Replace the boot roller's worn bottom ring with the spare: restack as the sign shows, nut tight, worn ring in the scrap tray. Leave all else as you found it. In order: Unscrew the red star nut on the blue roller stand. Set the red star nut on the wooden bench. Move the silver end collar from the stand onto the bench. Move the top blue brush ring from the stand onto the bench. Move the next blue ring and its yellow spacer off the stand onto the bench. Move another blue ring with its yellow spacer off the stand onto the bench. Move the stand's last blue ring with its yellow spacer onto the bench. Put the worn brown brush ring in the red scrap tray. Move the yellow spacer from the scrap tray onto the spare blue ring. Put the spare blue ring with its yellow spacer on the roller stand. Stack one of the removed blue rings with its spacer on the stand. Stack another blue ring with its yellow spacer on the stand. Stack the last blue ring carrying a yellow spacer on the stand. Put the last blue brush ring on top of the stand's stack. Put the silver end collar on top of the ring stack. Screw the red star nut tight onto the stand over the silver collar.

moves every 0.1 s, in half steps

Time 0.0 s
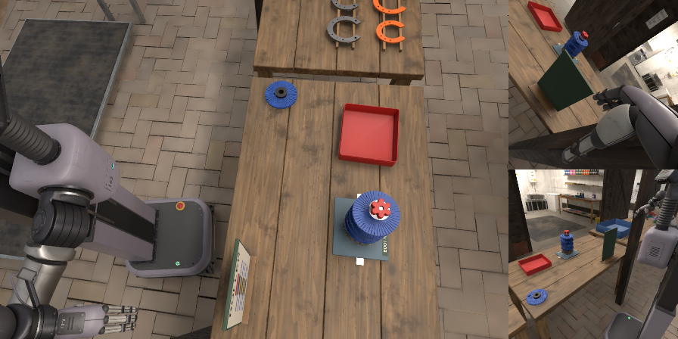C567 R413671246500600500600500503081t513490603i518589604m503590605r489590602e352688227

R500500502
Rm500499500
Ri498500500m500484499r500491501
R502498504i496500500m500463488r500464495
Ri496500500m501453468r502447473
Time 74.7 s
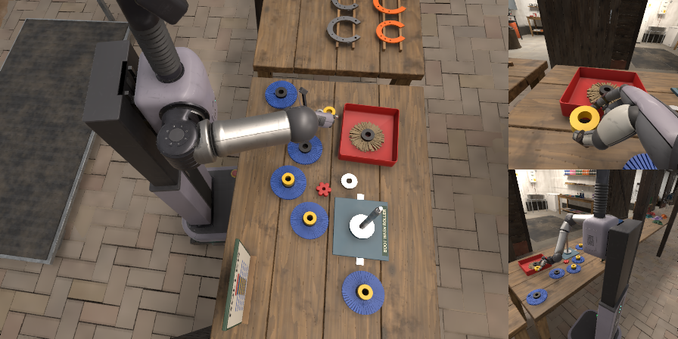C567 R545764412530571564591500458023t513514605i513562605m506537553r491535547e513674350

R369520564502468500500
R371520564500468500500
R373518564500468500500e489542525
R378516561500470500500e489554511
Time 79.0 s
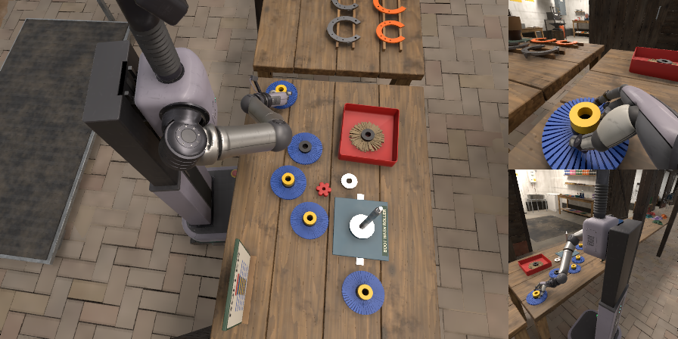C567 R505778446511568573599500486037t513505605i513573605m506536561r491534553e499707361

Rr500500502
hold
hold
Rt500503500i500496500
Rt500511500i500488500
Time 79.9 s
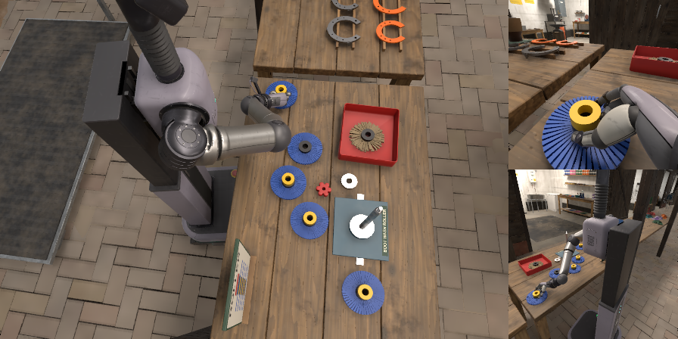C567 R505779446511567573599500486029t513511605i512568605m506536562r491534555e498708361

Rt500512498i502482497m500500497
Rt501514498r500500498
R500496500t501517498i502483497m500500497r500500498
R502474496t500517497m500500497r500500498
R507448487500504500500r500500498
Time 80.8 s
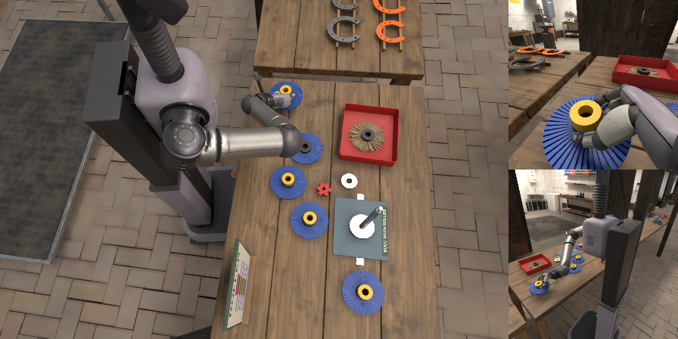C567 R510765435518567572597500476027t512512604i513565605m506536555r491535550e505701353

R547430384500530498500i501483497m500501498r500501498
R548432379500532500500
R548432379500532500500
R548432379500532500500t502517497i501484497r500501498
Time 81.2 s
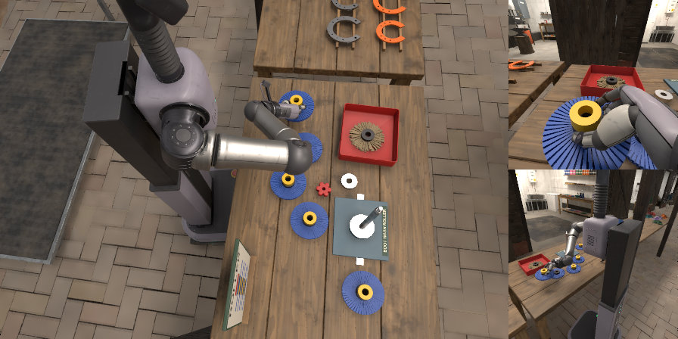C567 R519754415530567568591500459027t513511604i513565605m506537553r491535548e510693337

R548432381500532500500
R548430381500532500500
R550430381500532500500e488448397
R550430381500532498500
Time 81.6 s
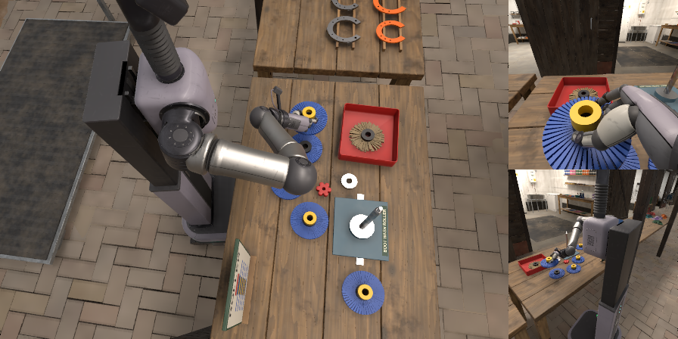C567 R528743395542567561583500444027t513512604i512565605m506537553r491536546e511684321

R548432381500532498500
R548432381500532498500
R548432381500532500500
R548432383500532500500
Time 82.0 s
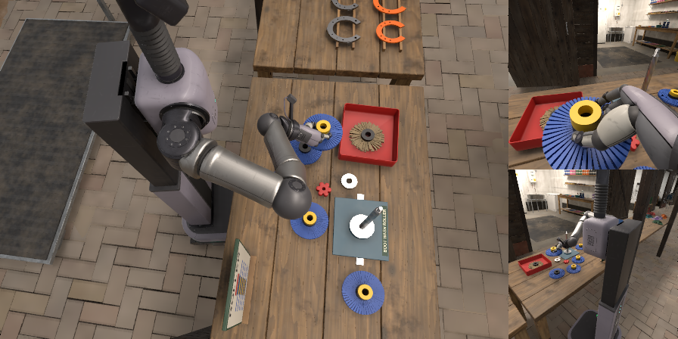C567 R537732375552567553571500430027t513512604i512565605m506537553r491536546e506675304

R548430383500532500500
R548430383500532500500
R548430381500532500500e428464422
R548432383500532500500e427470428
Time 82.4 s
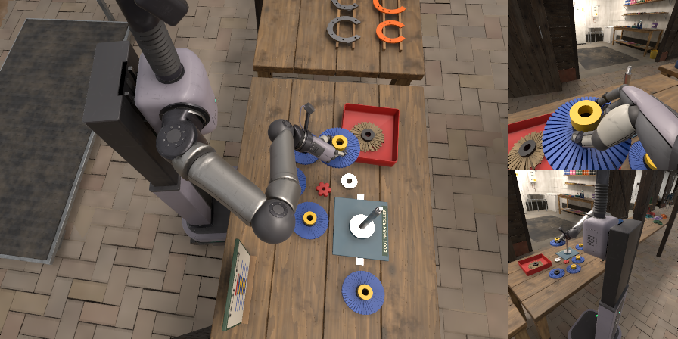C567 R545721356561567543558500418027t513512604i512565605m506537553r491536546e496667290

R550432381500532498500e426478434
R550432383500530498500
R550434381500532500500
R550438381500532500500
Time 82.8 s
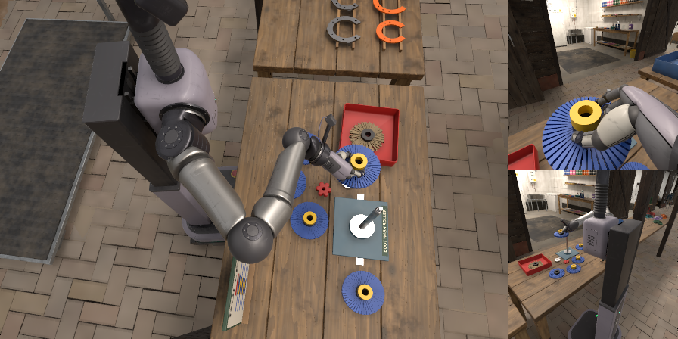C567 R554711336567567532543500410027t513512604i512565605m506537553r491536546e484663280

R554450377500532500500
R554468377498532500500
R549492385498528500500
R541512402500524500500
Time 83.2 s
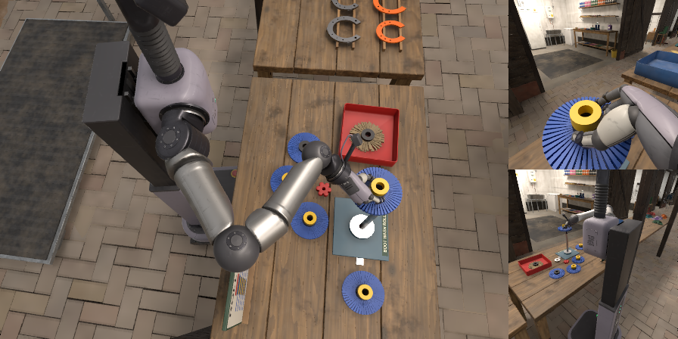C567 R563706318571567521528500404027t513512604i512565605m506537553r491536546e478662276

R528532434500516500500
R516542462500510498500
R506534485
hold
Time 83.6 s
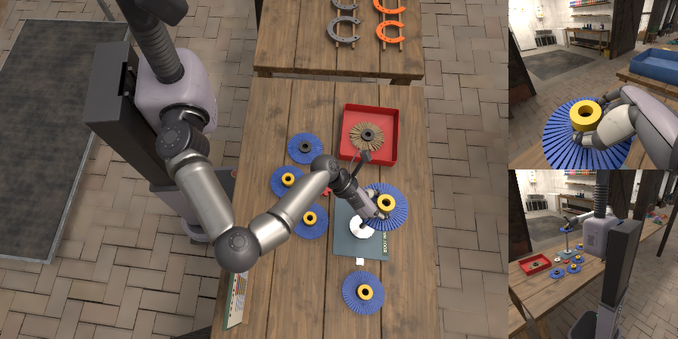C567 R567712309573567516521500402027t513512604i512565605m506537553r491536546e478664276

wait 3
R498498502
hold
R498496504
hold
hold
R498510502
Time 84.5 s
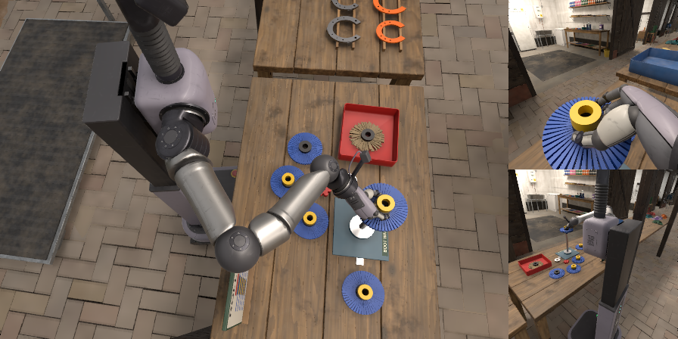C567 R567713309573566516521500402027t513512604i512565605m506537553r491536546e478664276

R498526502
R498538502
R498542502
R498542502
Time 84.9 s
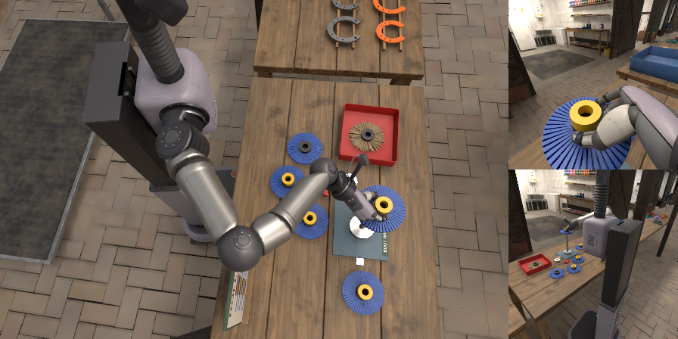C567 R567718309573566516521500402027t513512604i512565605m506537553r491536546e479665277

R498544502e508520503
R498556502
R498572502
R498592504
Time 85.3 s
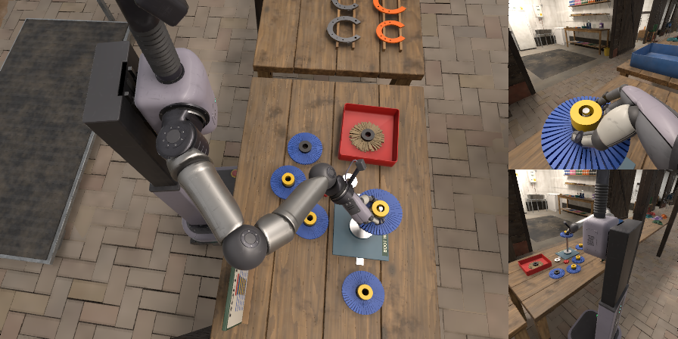C567 R567727309573566516521500402027t514512604i512565605m506537553r491536546e482668278

R496606502
R496616502
R496620502
R496620502
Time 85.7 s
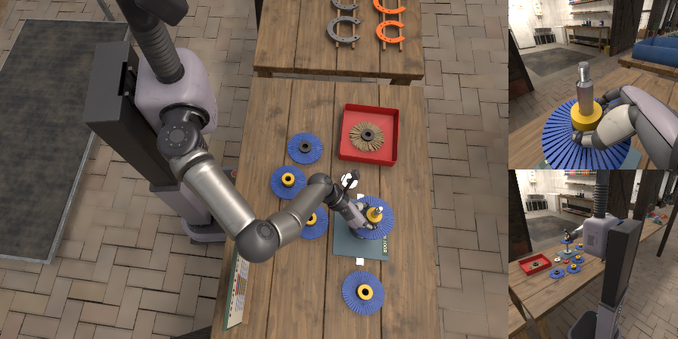C567 R567745309573566516521500402027t514512604i512565605m506537553r491536546e488674282

R496618502
R496610502t500516498e529558537
R496598502e522558536
R496578502e516550530
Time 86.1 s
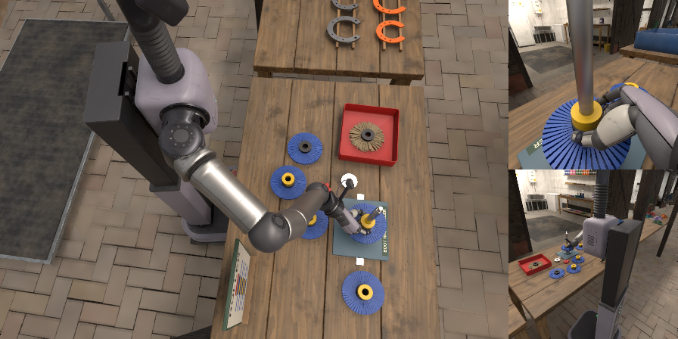C567 R567764309573566516521500402027t514512605i512565605m506537553r491536546e493684289

R496556502
R496532502
R496514502500500502500
hold
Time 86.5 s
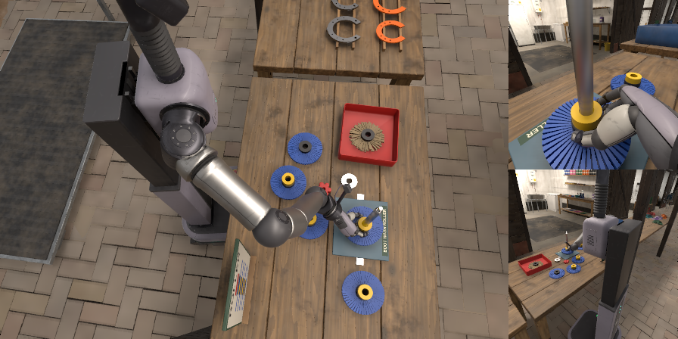C567 R567771309573566516521500402027t514512605i512565605m506537553r491536546e494688292

hold
hold
hold
Re515486510
Re529470521
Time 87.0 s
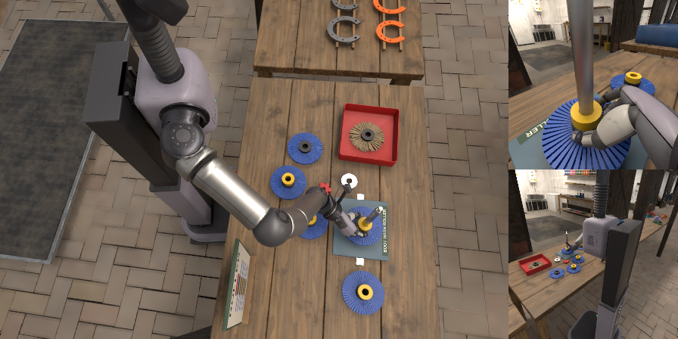C567 R567771309573567516521500402027t514512605i513565605m506537553r491536546e495688292

Re545458539
Rt499516497e548454547
R498498502e549454555
Re548456561
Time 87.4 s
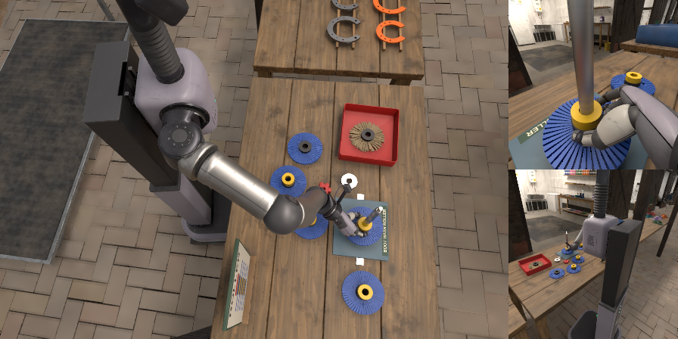C567 R567771309573567516521500402027t514513605i513566605m506537553r491536546e502681299

Re547458569
Re543460575
Re540466582
Re531476573
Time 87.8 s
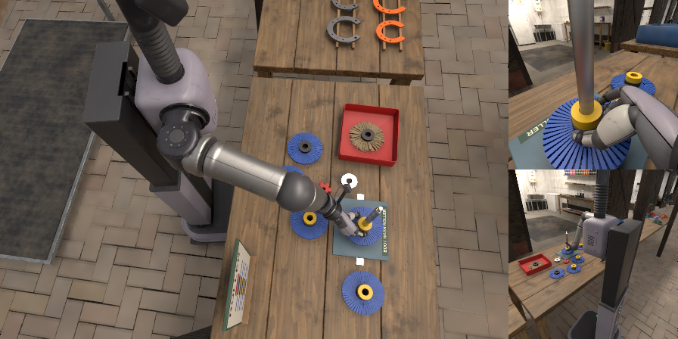C567 R567771309573567516521500402026t514513604i513566605m506537553r491536546e509675310

hold
hold
hold
hold
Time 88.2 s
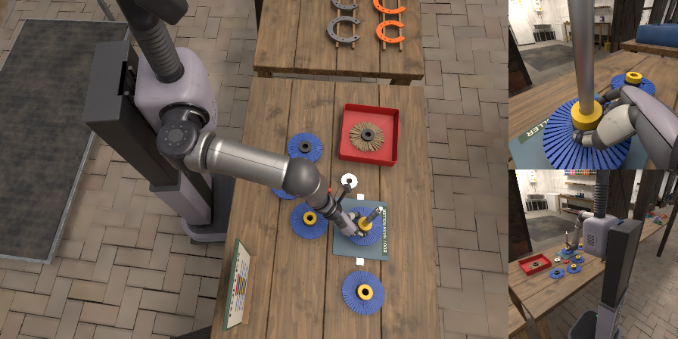C567 R567771309573567516521500402027t513513604i513566605m506537553r491536546e511673316

hold
Rt500509499i501489499
R496496500t500501500i500498500
Rt500499500i500501500
R494494501t500498500i500502500
R477484497t500497500i500503500
R455474493t500494500i500506500m500500501r500499501
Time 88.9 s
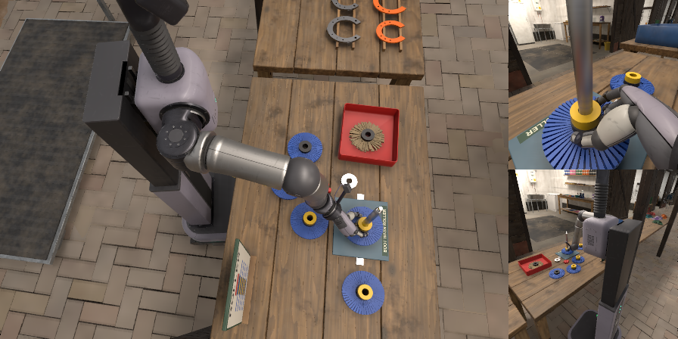C567 R566771309573567516521500402031t514510605i513569605m506537553r491536546e511672316

R426464489t499491500i499510500m500499505r500499504
R404460489i500507500m500499506r500499505
R387468499500502500500i500503500m500499506r500500505
R378482511m500500505r500499504e492488483
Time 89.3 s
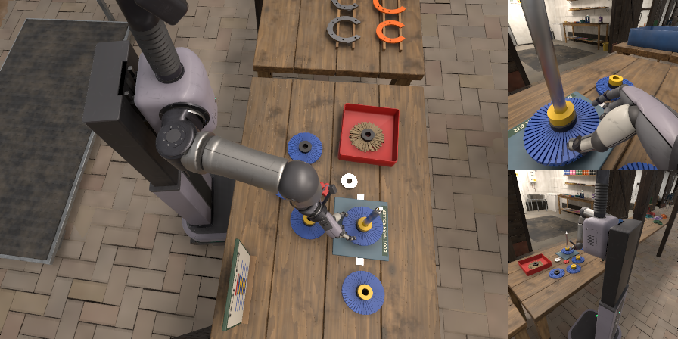C567 R552765307573567516521500402043t513502605i513578606m506536559r491535551e509666311

R374500523r500499504e500512498
R375512533500502498500e504536503
R380520539500504498500
R388522538
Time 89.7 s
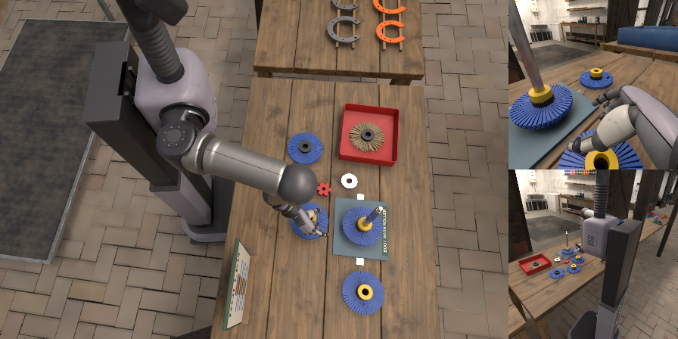C567 R532766311573567515520500402044t513501605i513578606m506536562r491534555e509670311

R409520531
R430514524500502500500
R458508517
hold
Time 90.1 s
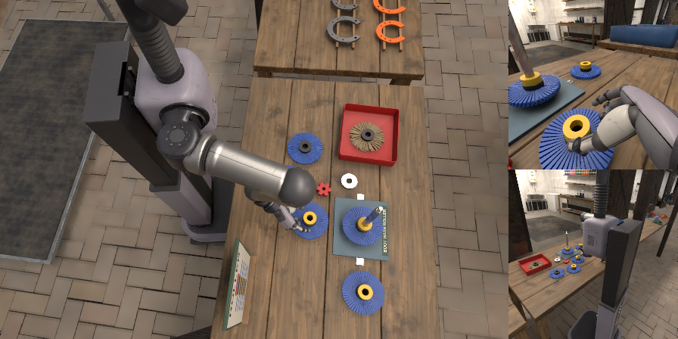C567 R519769315573566513518500402044t513501605i513578606m506536562r491534555e509678312

R493502505
hold
hold
hold
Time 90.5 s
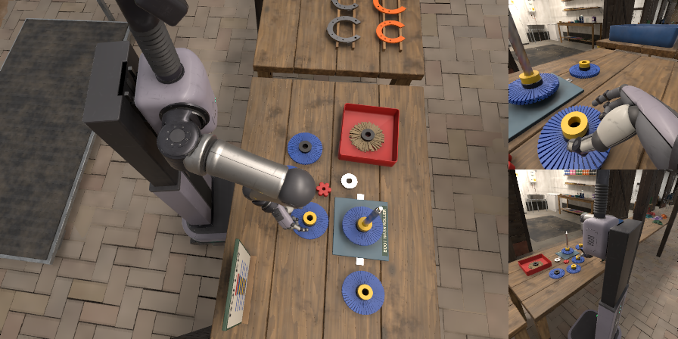C567 R518769315573566513518500402044t513501605i513578606m506536562r491534555e509679312

R513520505
R525540507
R531550508
R527548507
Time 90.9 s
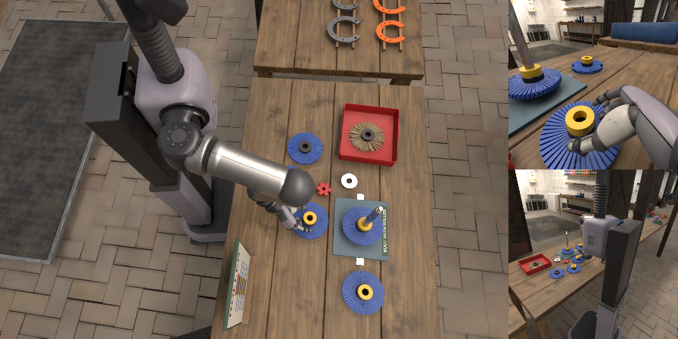C567 R522775316574566513518500402044t513501605i513578606m506536562r491534555e509682313

R519532506
hold
hold
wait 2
Rt500504500i500497500
